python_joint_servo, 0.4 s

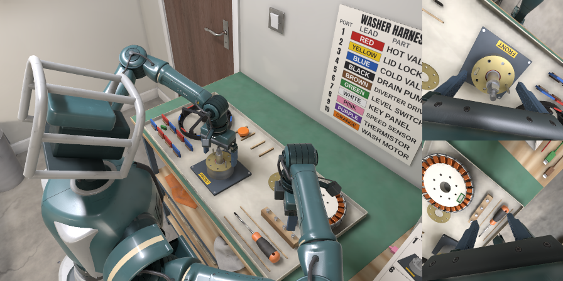R joints 118 55 -103 111 -71 93 -86, 411 -234 165, 0 1 -100, -63 -77 -1, 62. L joints 119 31 -120 107 -69 70 -95, 429 119 84, 0 0 -100, -34 94 0, 108. Torso joints 337. Base. Camera 19 -561 878, 36 65 -67, 83 -55 -7
right.servo_j([2.062, 0.953, -1.804, 1.937, -1.242, 1.623, -1.497])
right.gripper.move(0.062)
left.servo_j([2.081, 0.535, -2.099, 1.865, -1.204, 1.224, -1.652])
left.gripper.move(0.108)
torso.move(0.337)
base.move(0.000, 0.000, 0.000)

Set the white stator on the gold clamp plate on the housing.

right.servo_j([2.056, 0.897, -1.884, 1.804, -1.266, 1.574, -0.889])
right.gripper.move(0.080)
left.servo_j([2.218, 0.455, -2.072, 1.740, -1.020, 1.324, -1.291])
left.gripper.move(0.080)
torso.move(0.336)
